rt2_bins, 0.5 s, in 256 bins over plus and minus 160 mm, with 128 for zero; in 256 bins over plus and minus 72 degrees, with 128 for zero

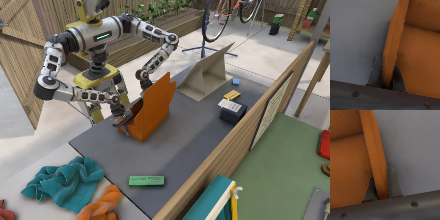R 450 -166 821, 39 6 -92, 16 -99 0, 10. L 410 80 829, 40 6 -91, 17 -98 1, 11. Base. Camera 1126 -661 1659, -50 58 -64, 75 66 0

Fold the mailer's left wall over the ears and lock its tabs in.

0 128 128 128 128 128 128 233 128 128 128 128 128 128 237 128 128 128
